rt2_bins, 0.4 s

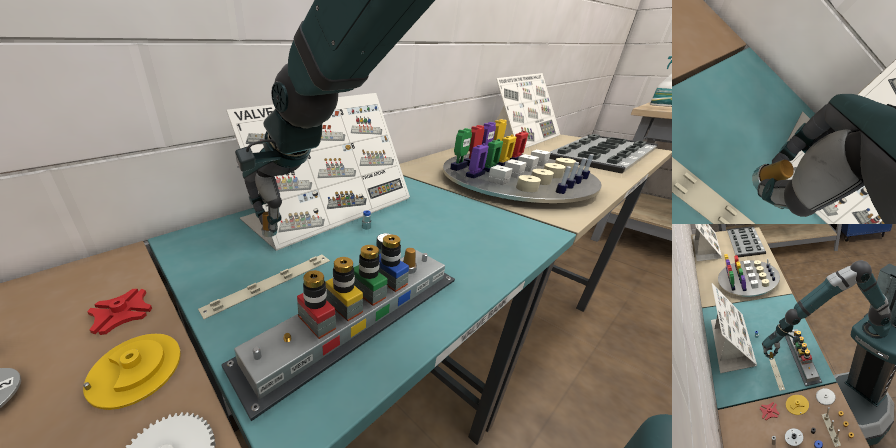R 598 -249 112, 0 0 -100, 90 -44 0, 7, tips 16 30 124, 16 60 125, 7 45 63. Base. Camera 297 138 360, 36 -80 -47, -92 -40 -2

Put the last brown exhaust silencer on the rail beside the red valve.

0 90 184 135 128 129 144 255 128 128 128 128 128 128 128 128 128 128 128 128
